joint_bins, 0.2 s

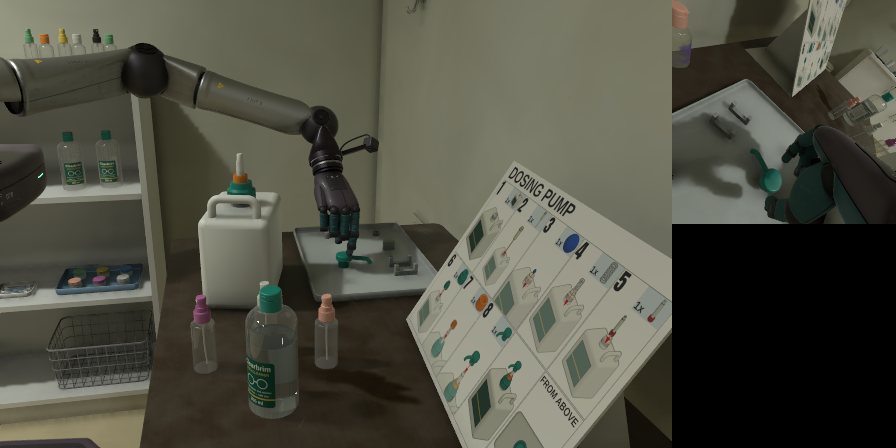R joints -42 87 -66 52 34 64 83, 697 95 52, 0 1 -100, 26 -97 -1, 30, tips 15 16 124, 15 77 126, 7 44 74, -10 40 66, -21 39 60. Torso joints 673. Base. Camera 597 -959 475, 7 94 -34, 100 -8 1

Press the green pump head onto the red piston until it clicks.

129 132 129 125 128 126 131 79 128 128 128 128 128 128 128 128 128 128 128 128 128 128 128 128 128 128 128
